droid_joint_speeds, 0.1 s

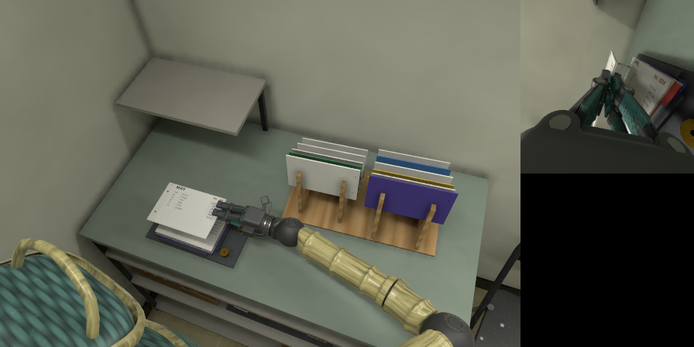R joints 56 34 94 106 -10 -20 -22, 614 193 113, -2 100 1, 0 1 -100, 3. Torso joints 709. Base. Camera 91 -293 1213, 51 31 -80, 39 -92 -11

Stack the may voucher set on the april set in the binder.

[-0.06, -0.03, 0.01, -0.06, -0.01, -0.03, -0.05, 1.00, 0.001, 0.000, 0.000, 0.00]
